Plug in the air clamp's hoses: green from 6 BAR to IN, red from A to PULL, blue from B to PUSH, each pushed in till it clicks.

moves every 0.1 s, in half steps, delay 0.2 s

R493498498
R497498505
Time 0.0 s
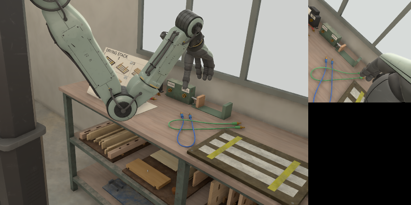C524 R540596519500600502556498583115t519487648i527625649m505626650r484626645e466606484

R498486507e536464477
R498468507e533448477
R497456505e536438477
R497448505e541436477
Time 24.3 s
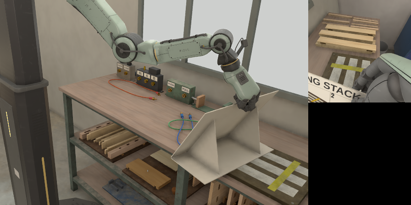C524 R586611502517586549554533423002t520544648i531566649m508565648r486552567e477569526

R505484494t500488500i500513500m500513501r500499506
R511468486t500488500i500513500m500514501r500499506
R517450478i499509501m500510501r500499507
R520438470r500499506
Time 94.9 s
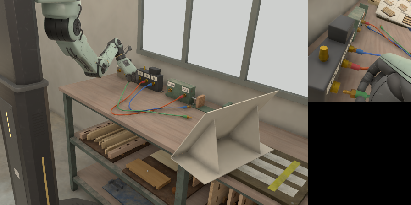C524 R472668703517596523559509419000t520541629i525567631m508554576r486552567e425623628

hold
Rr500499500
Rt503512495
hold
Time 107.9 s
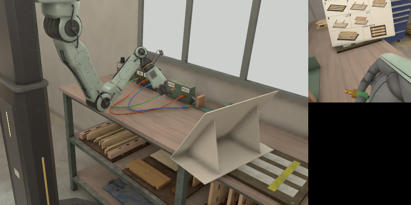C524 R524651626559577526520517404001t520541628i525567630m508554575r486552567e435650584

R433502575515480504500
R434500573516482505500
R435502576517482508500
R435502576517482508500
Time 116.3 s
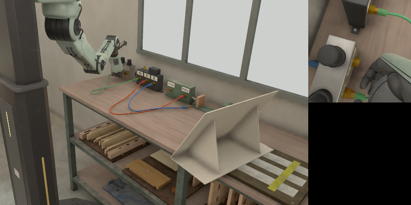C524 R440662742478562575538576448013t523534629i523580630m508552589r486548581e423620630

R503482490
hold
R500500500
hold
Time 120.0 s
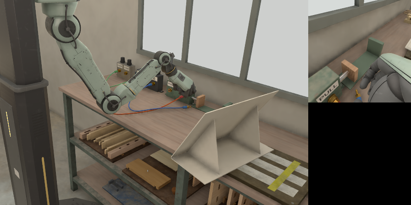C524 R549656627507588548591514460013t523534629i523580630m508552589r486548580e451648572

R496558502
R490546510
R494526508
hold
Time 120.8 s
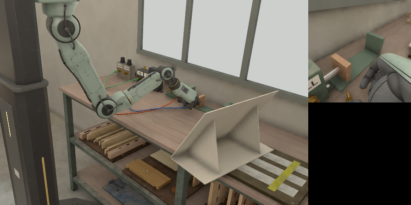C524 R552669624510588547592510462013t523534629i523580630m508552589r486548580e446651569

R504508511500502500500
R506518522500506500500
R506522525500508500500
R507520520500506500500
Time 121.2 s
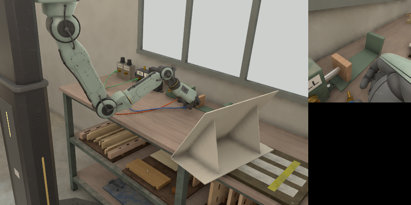C524 R553670626510588547591510461013t523534629i523580630m508552589r486548580e446650571

R506516512498504499500
R502514504498502496500
R501510496498508493500
R500506490500516490500
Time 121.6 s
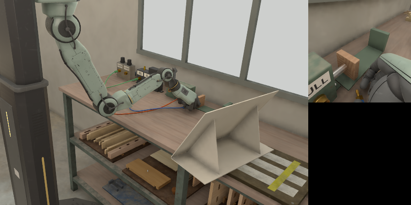C524 R554674630512588546590510457013t523534629i523580630m508552589r486548580e447650572

R501504483499530489500
R503504477497542488500t499500500
R503504477499548489500
R501506476499552494500
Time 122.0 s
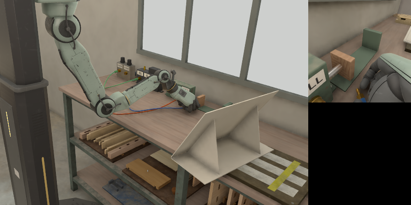C524 R555676627527587541582502442013t523534629i523580630m508552589r486548580e443651573

R499506479502546497500
R495506484502536497500
R494504488501524498500
R495502494500516500500
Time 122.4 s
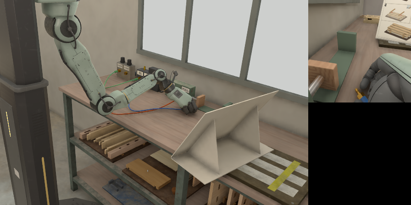C524 R556677622542585531559500420013t522534629i523580630m508552589r486548580e443650576

hold
R498502499
hold
hold
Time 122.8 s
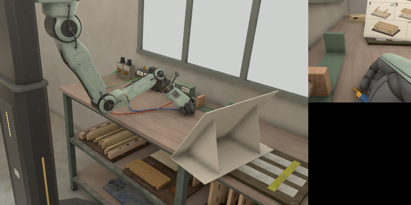C524 R555677620547585526548500412013t522534629i523580630m508552589r486548580e444649578

R492502501500522500500
R485502503500542500500
R484502505500542500500
R486502505499532502500r501501500
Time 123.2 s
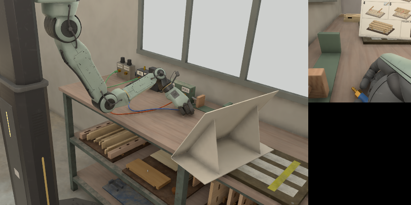C524 R553677619550584518534500406013t522534629i523580630m508552589r486548580e446647582

R490502503499518502500
hold
R500502500
Rt499499500
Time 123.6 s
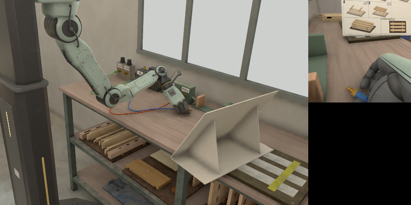C524 R551677620552585510519500402012t523534629i523580630m508552589r487549580e449644586

Rt499500500i500498500
Rt500504500i501495500
R502504501
Ri501495500
Ri500495500
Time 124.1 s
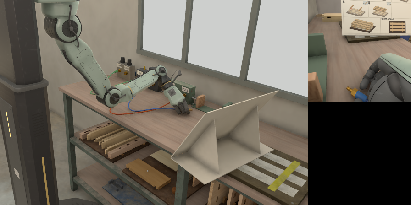C524 R551677620552585510519500402010t523536628i524577631m508552589r487549580e449644586

Rt499502500i500495500
R500506500i500495500
Rt500502499i501496498
R502508501t500511495i502488494m500500497r500500497
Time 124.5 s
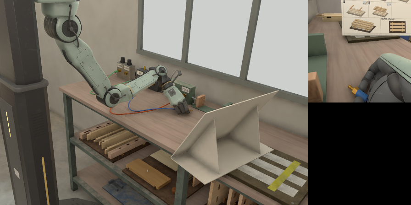C524 R551677620552585510519500402005t523538629i524572631m508552589r487549580e449644586

R502510501t502520490i504481488m501500496r500500496
Rt502521489i504480488
Rt502520490i504480488m500500496r500500496
Rm500500496
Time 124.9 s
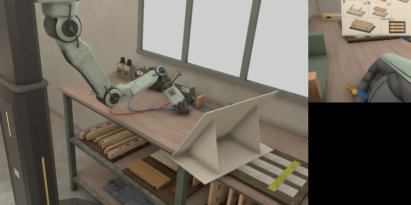C524 R551678619551585510519499402000t522541627i525569630m508552586r487549578e449644587

Rt503519491m500500496r500500497
Rm500500496r500500497
R500504500
R499478494t503519491m500500496r500501497
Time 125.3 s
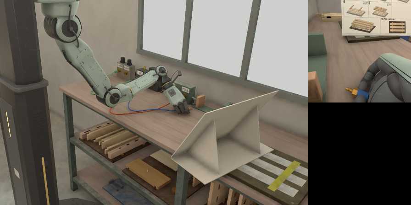C524 R551678619551585510519500402000t522542626i525569630m508552581r487549574e449644587

R496446489
R489418489501498498500t504518491m500501497r500501497
R478410496500492500500t504515494i503484491r500501497
R459438524499480504500t504517492i503482489m500501499r500501497
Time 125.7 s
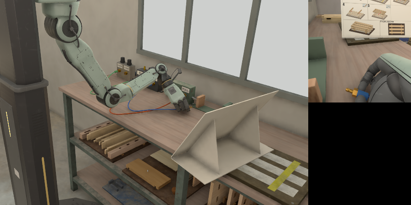C524 R550670618552585510519500402000t520542627i525568630m508553577r487550571e449645586

R441472551501470508500t504519491i504480488
R433492565500466510500t505520490i505479487
R433498567498466509500
R432502566500464510500t505518491i504481488
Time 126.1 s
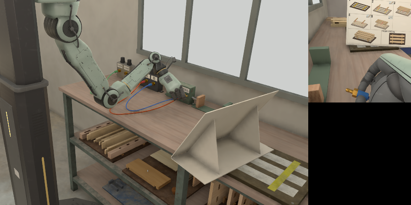C524 R540658625546587519535502407000t520542627i525568631m508554576r487551568e443647586

R432500566500464510500t505519491
R433502567498464509500t505520490i505479487
R439506569498466509500t504519491i504481488
R466520564500474507500
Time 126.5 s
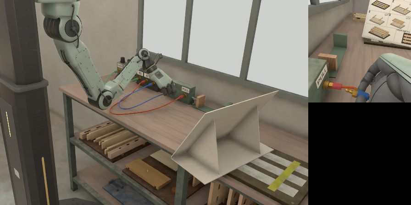C524 R524659640533590529559504419000t520542627i524568631m508554576r487551568e437649587

R493536558501482506500t505520490i505479487
R513540543
R519534527
R513520513
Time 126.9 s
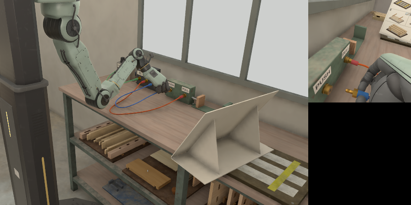C524 R518664654524592532572506431000t520542627i524568631m508554576r487551568e436648590

R506504502500500500500
Rt505519491i504481488
Rt504515493i503484490m500501499r500501499
Rt504510496i502488493m500501498r500501498
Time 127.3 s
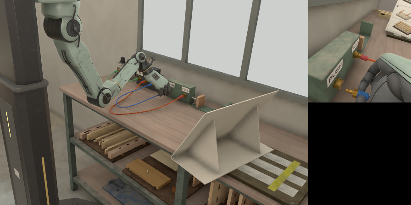C524 R520668657524592533572506431000t520542627i524568631m508554576r487551568e437647590

R503498502501504498500t504509497i501490494m500501499
R505496504503508500500
R505496506502510501500m500500501r500500501
R505498504500508500500
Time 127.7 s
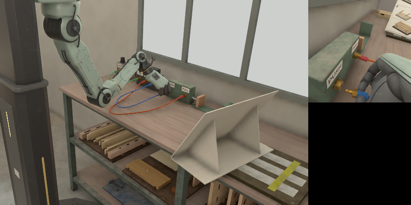C524 R521668657524591533571506430001t520541628i524568631m508555574r487552566e437647591

hold
R502498501
hold
hold
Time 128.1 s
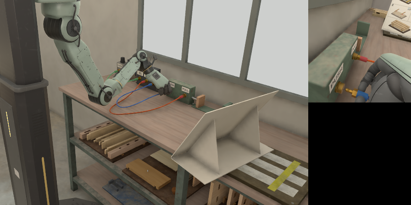C524 R522667657526591532567507426001t521541628i524568631m508555575r487552567e438646593

hold
R499500502500498500500
R500498503
R503498502500498500500
R506500505500496500500
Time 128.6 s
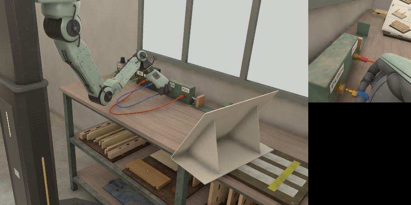C524 R522667658526591532568507427001t521541628i524568631m508555575r487552567e438646593

R506500505
R506500505500496500500
R508500506
R508500506502498501500
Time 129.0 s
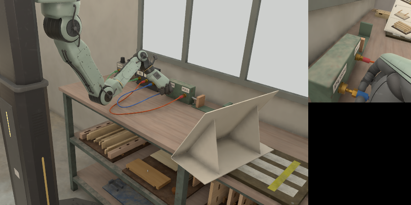C524 R523667659525591533569507428001t521541628i524568631m508555575r487552567e439645593

R508500506
Rt503512494i502488493r500499500
Rt503515493i503486492
Rt504517492i504484491
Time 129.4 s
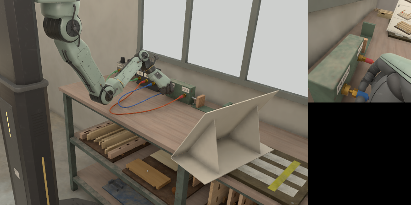C524 R524667660524591534570507429001t521541628i524568631m508555575r487552567e440645594

Rt504518491i504482489
Rt504520490i504480488
R502500504t504516492i503484490r500501500
R506500509t503512495i502488493m500500499r500501499
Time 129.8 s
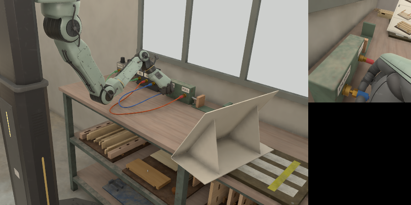C524 R524667660524591534570507429001t520542627i524568631m508555575r487552567e440645594

R507500510t503510496i501489494
R507498513t504512495i501487492
R509500512t505514494i503484491m500500501r500500501
R510500513t505516492i503482489
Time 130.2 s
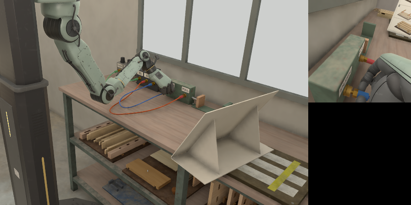C524 R525667661524591534570507429001t520542627i524569631m508555574r487552566e441644595

R510498513t505518491i502480488r500499501
R512496514501498498500t505520490i501479486
R510498513
R509500512
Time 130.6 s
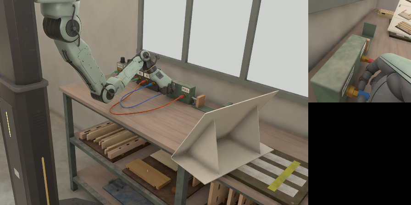C524 R526667662524591533570507429000t519542627i525569631m508555575r487552567e441643596

hold
hold
R505500506
R500500503
R500500500
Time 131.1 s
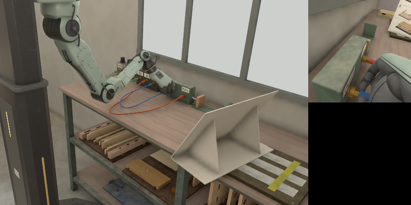C524 R526667662525591534570507429000t519542627i524569631m508555575r487552567e441644595

R498500499
hold
Rt504518491i504480487
Rt504514494i503484491m500500499r500501499
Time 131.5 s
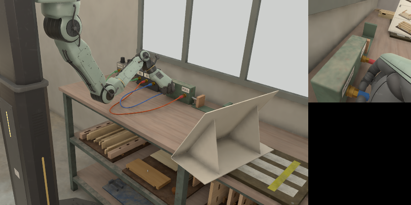C524 R526667662525591534570507429000t520542627i524569631m508555575r487552567e441644595

Rt503510496i502488493m500500498r500501498
Rt502507497i501491495m500500499r500501499
Rt500503499i499496498r500499501
R500498500t500500499i501500500m500500501
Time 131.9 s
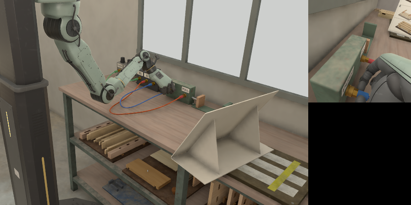C524 R526667661525591534570507429001t520542627i524569631m508555574r486553566e441644595

hold
Rt500500499i500500499m500500501
Rt500499500i500500499
Rt500497500i499502499
Rt501493501i499508499m500499504r500499503
R500498500t502491502i498511498m500499507r500497507
R498494499t502495501i499507499r500498509
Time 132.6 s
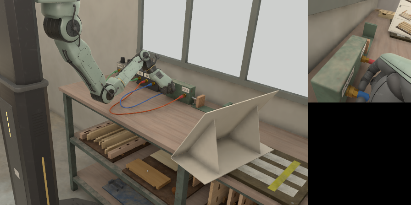C524 R526667662524591534571507429006t519538627i525572631m508555575r487551567e441644595

R496486495t502499501i499502500m500500507r500498508
R495474494t501502500m500500506r500500505
R494466491m500499506r500500503
R493462492m500499504
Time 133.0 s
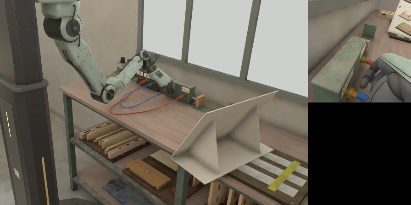C524 R525664661524591534571507430015t522532629i523580630m508554584r487548577e441644595

R493466492r500500501
R496480495
Rm500500501
R500500500
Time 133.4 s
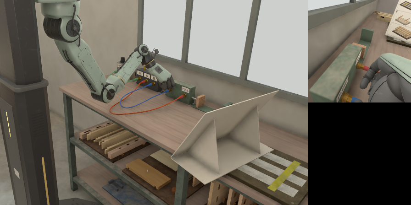C524 R524657659525591534570507429013t522533628i523580630m508552589r487549579e441643596

hold
hold
R500496500
R500488500e500486500
R500476500e498474499
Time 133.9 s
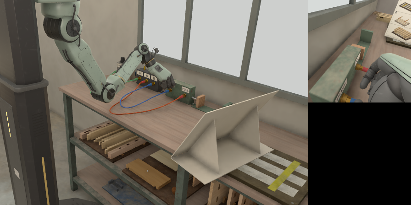C524 R524656659524591534571507429013t522534628i523580630m508552590r487549579e441643596

R500468500e498466499
R498462499e500462500
R500454500e500458503
R500450500e502456504
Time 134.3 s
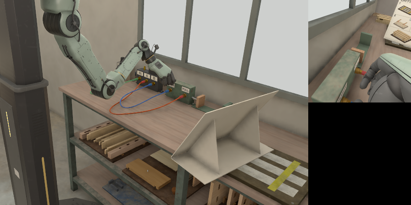C524 R524649659524591534571507429013t522534628i523580630m508552590r487549579e441636596

R500452500e502456504
R500456500e502458501
R500458500e500460500
R500462500e500460500
